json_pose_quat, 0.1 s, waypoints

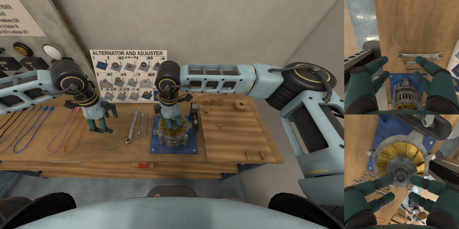R 391 15 152, -1 2 -100, -91 -42 0, 27, tips 19 -21 109, 19 21 109, -19 21 109, -19 -21 109. L 379 260 163, 0 0 -100, 100 0 0, 55, tips 19 35 132, 19 -36 131, -19 -35 131, -19 35 131. Base. Head 0 54. Camera 126 2 577, 58 0 -81, 0 -100 0
{"right": {"position": [0.391, 0.015, 0.152], "rotation": [0.006, -0.844, 0.537, 0.009], "gripper": 0.027, "thumb": [0.019, -0.021, 0.109], "index": [0.019, 0.021, 0.109], "middle": [-0.019, 0.021, 0.109], "ring": [-0.019, -0.021, 0.109]}, "left": {"position": [0.379, 0.260, 0.163], "rotation": [0.002, 0.708, 0.706, 0.001], "gripper": 0.055, "thumb": [0.019, 0.035, 0.132], "index": [0.019, -0.036, 0.131], "middle": [-0.019, -0.035, 0.131], "ring": [-0.019, 0.035, 0.131]}, "base": [0.000, 0.000, 0.000], "head": [0.001, 0.950]}

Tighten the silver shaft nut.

{"right": {"position": [0.380, 0.003, 0.153], "rotation": [0.001, -0.991, 0.131, 0.010]}, "left": {"position": [0.379, 0.259, 0.164], "rotation": [0.002, 0.708, 0.706, -0.002], "thumb": [0.019, 0.036, 0.131], "index": [0.019, -0.035, 0.131], "middle": [-0.019, -0.034, 0.131], "ring": [-0.019, 0.034, 0.131]}, "head": [0.000, 0.950]}
